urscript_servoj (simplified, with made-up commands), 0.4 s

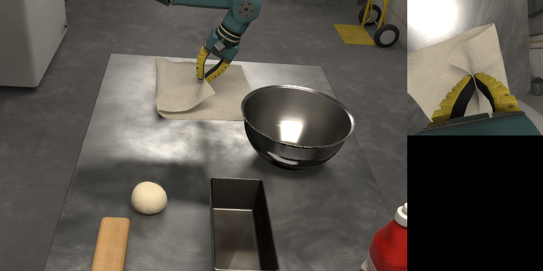R joints 7 -2 66 27 -1 -114 87, 339 -108 74, -39 3 -92, -92 8 39, 0. Torso joints 431. Camera 248 -1251 700, 8 81 -58, 100 -4 8
servoj([0.1260, -0.0376, 1.1544, 0.4777, -0.0216, -1.9980, 1.5243])
rq_move(255)
set_torso([0.431])

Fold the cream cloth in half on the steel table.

servoj([0.1313, 0.1860, 0.9967, 0.3903, -0.0157, -1.9007, 1.5213])
